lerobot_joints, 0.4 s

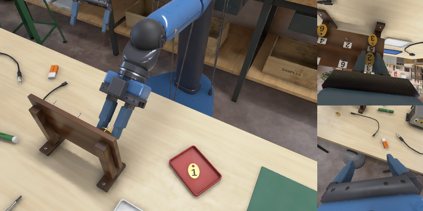R joints -22 -10 118 0 -62 160, 491 -51 111, 66 26 -71, 57 -79 24, 94. L joints 10 25 73 0 -46 0, 749 333 125, 77 14 -62, -18 98 0, 27. Torso joints 789. Base. Camera 918 618 574, -50 -42 -76, -64 77 0
{"right_j1.pos": -21.9, "right_j2.pos": -10.4, "right_j3.pos": 117.8, "right_j4.pos": 0.0, "right_j5.pos": -62.3, "right_j6.pos": 160.4, "right_grip.pos": 100, "left_j1.pos": 9.9, "left_j2.pos": 24.5, "left_j3.pos": 73.1, "left_j4.pos": -0.4, "left_j5.pos": -45.9, "left_j6.pos": 0.3, "left_grip.pos": 29, "t1.pos": 789.1, "forward.pos": 0.0, "left.pos": 0.0, "turn_left.pos": 0.0}

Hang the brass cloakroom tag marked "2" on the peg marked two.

{"right_j1.pos": -21.8, "right_j2.pos": -10.4, "right_j3.pos": 117.8, "right_j4.pos": 0.0, "right_j5.pos": -62.3, "right_j6.pos": 160.3, "right_grip.pos": 100, "left_j1.pos": 9.2, "left_j2.pos": 20.9, "left_j3.pos": 78.6, "left_j4.pos": -1.1, "left_j5.pos": -47.8, "left_j6.pos": 1.1, "left_grip.pos": 25, "t1.pos": 789.1, "forward.pos": 0.1, "left.pos": 0.0, "turn_left.pos": 0.0}
